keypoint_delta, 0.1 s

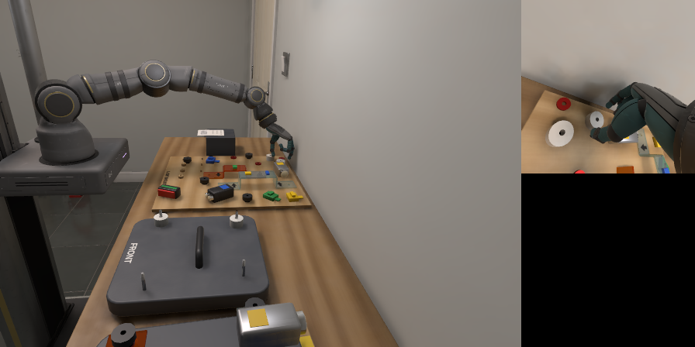R 91 373 1021, 0 100 0, 95 0 -32, 29, tips 12 10 104, 12 68 105, 5 36 62. Base. Camera 424, 2 40 92, 100 -5 0

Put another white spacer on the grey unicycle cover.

R500500500497499501506499499t500500500i500500500m500500500 B500500500
